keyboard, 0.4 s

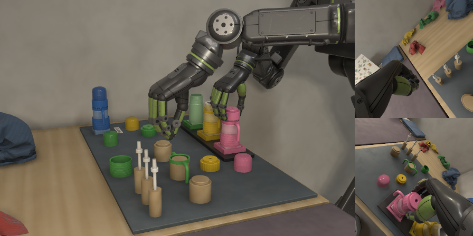R 157 337 1190, 0 100 2, -81 1 -59, 46, tips 13 14 124, 22 75 126, 4 75 126, -13 67 122, -28 70 109. L -17 254 779, 0 100 1, 98 0 18, 0, tips 15 -41 124, 22 -51 126, 4 -50 125, -12 -51 121, -28 -53 110. Base. Camera 470, 0 28 96, 100 1 0

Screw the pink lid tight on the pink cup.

R> a1 s1 e40 j1 x15 L> s1
